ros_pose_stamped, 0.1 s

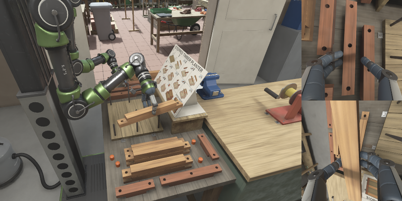R 409 -258 1072, 9 -32 -94, -20 92 -33, 33, tips 0 -24 144, 12 26 146, -12 26 146. L 345 316 898, 40 -12 -91, -5 -99 12, 43, tips 0 31 146, 12 -29 146, -12 -29 146. Base. Camera 230 -921 1626, 21 78 -59, 97 -25 1
right_pose: {position: {x: 0.4091, y: -0.2576, z: 1.0723}, orientation: {x: -0.107, y: 0.980, z: -0.165, w: 0.026}}
right_gripper: {position: 0.0332}
right_thumb: {thumb_x: 0.0000, thumb_y: -0.0244, thumb_z: 0.1440}
right_index: {index_x: 0.0115, index_y: 0.0259, index_z: 0.1465}
right_middle: {middle_x: -0.0115, middle_y: 0.0259, middle_z: 0.1465}
left_pose: {position: {x: 0.3450, y: 0.3161, z: 0.8979}, orientation: {x: 0.977, y: -0.010, z: 0.206, w: 0.061}}
left_gripper: {position: 0.0433}
left_thumb: {thumb_x: 0.0000, thumb_y: 0.0310, thumb_z: 0.1455}
left_index: {index_x: 0.0115, index_y: -0.0294, index_z: 0.1462}
left_middle: {middle_x: -0.0115, middle_y: -0.0294, middle_z: 0.1462}
base: {forward: 0.0000, left: 0.0000, turn_left: 0.000}

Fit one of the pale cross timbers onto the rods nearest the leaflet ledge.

right_pose: {position: {x: 0.3967, y: -0.2234, z: 1.0936}, orientation: {x: -0.251, y: 0.951, z: -0.170, w: 0.059}}
right_gripper: {position: 0.0185}
right_thumb: {thumb_x: 0.0000, thumb_y: 0.0070, thumb_z: 0.1295}
right_index: {index_x: 0.0115, index_y: -0.0021, index_z: 0.1355}
right_middle: {middle_x: -0.0115, middle_y: -0.0022, middle_z: 0.1355}
left_pose: {position: {x: 0.3444, y: 0.3160, z: 0.8981}, orientation: {x: 0.977, y: -0.010, z: 0.206, w: 0.061}}
left_gripper: {position: 0.0438}
left_thumb: {thumb_x: 0.0000, thumb_y: 0.0313, thumb_z: 0.1455}
left_index: {index_x: 0.0115, index_y: -0.0298, index_z: 0.1462}
left_middle: {middle_x: -0.0115, middle_y: -0.0298, middle_z: 0.1462}
